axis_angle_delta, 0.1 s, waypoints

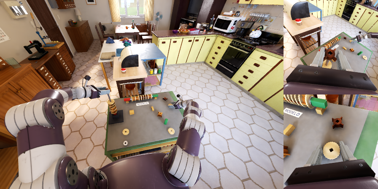R 597 -453 33, 59 41 -70, 57 -82 0, 56. L 567 138 378, 54 -68 -49, -78 -62 1, 40. Base. Camera 23 -17 837, 69 -14 -71, -19 -98 0

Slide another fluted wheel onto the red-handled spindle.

right position: -0.1 0.1 0.9; rotation: 0.62 -0.47 0.63 0.6; gripper: 4.9
left position: 0.0 -0.1 -0.7; rotation: 0.25 -0.39 0.89 0.6; gripper: 2.6
base: 0.0 0.0 0.0
